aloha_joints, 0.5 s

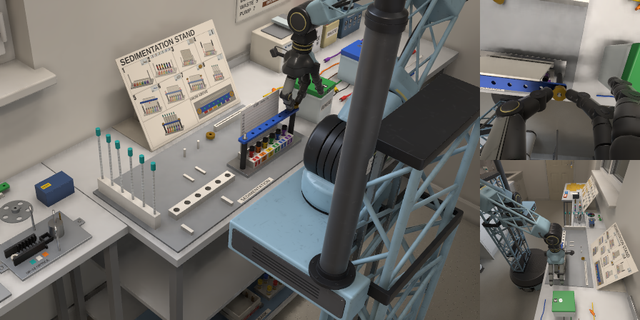R joints 90 54 61 112 -60 54 88, 484 -439 933, 0 0 -100, 7 -100 0, 21, tips 0 -25 175, 30 96 176, 0 20 177, -30 108 170. Torso joints 542. Camera -419 969 1952, 49 -63 -60, -76 -65 6
[1.577, 0.939, 1.066, 1.949, -1.045, 0.949, 1.533, 0.14, 0.000, -0.025, 0.175, 0.030, 0.096, 0.176, 0.000, 0.020, 0.177, -0.030, 0.108, 0.170, 0.542]

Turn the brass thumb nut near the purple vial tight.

[1.585, 0.948, 1.081, 1.948, -1.054, 0.963, 1.442, 0.16, 0.000, -0.026, 0.175, 0.030, 0.096, 0.176, 0.000, 0.021, 0.178, -0.030, 0.109, 0.170, 0.543]
